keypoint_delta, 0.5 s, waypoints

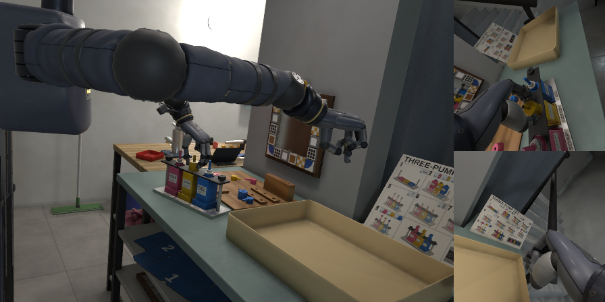R 285 160 775, 41 90 12, 87 -43 23, 0, tips 21 44 80, 18 47 124, 6 44 75, -10 40 66, -22 39 60. L -69 318 1167, 0 100 1, -93 -1 38, 26, tips 15 -26 124, 24 -67 125, 6 -68 125, -10 -41 57, -22 -41 52. Base. Camera 456, 3 22 97, 99 -12 0

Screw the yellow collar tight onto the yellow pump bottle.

R500501499t500500500i500501501m500500500r500500500l500499500 L500499501518500497485499498t501487497i499505499m500506498r500498499l500500500 B500500500
